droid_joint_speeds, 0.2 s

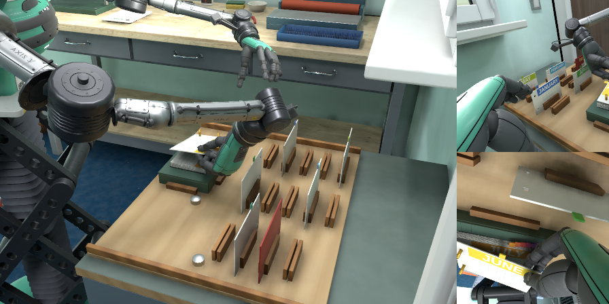R joints 62 32 -66 56 98 -106 73, 436 -153 88, -72 65 -22, 2 -30 -95, 0, tips 14 42 124, 23 54 125, 6 55 125, -10 43 55, -22 41 51. L joints 62 39 -67 57 141 -60 -64, 573 129 137, -14 -61 -78, -55 71 -45, 96, tips 15 12 123, 21 -106 124, 4 -106 125, -13 -107 122, -28 -104 102. Torso joints 324. Base. Camera 446 -974 580, 5 86 -52, 100 -6 0

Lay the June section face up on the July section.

[0.00, 0.00, 0.00, 0.01, 0.00, 0.00, 0.00, 1.00, -0.003, -0.057, 0.020, 0.007, 0.034, 0.010, 0.001, 0.031, 0.011, 0.000, 0.000, 0.000, 0.000, 0.000, 0.000, 0.00, 0.00, 0.00, 0.01, 0.00, 0.00, 0.00, 0.00, 0.000, 0.000, 0.000, 0.000, 0.000, 0.000, 0.000, 0.000, 0.000, 0.000, 0.000, 0.000, 0.000, 0.000, 0.000, 0.000, 0.000, 0.000, 0.00]
